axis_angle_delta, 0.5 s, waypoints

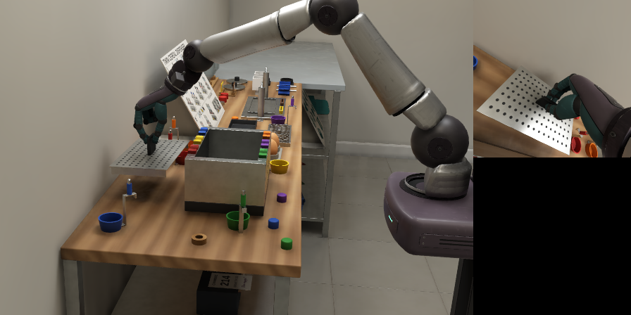R 714 -161 137, 1 0 -100, 100 -4 1, 3, tips 15 38 125, 23 57 125, 7 56 126, -9 40 59, -21 40 53. Base. Camera 376 1267 593, 8 -94 -33, -99 -10 3

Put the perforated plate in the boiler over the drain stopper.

position: -10.2 -0.2 11.3; rotation: -0.15 0.26 0.95 1.4; gripper: 0.0; thumb: 0.1 1.4 -0.5; index: -0.1 -0.6 -0.2; middle: -0.1 -0.8 -0.3; ring: -0.1 0.2 -0.3; little: 0.0 0.1 -0.2
base: 0.0 0.0 0.0
